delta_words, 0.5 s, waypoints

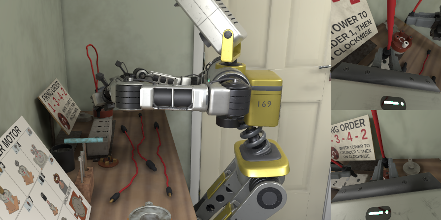R -301 392 1556, -89 31 -33, -34 0 94, 15. L -275 418 1408, -49 55 68, 81 0 58, 19. Base. Camera 1351, 0 29 96, 100 0 0

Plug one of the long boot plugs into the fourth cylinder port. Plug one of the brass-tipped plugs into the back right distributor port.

R right 2 down 3 near 2 tipaway 1 tipright 1 close 15 L right 2 down 4 away 1 tipnear 1 tipright 1 close 19 B500500500
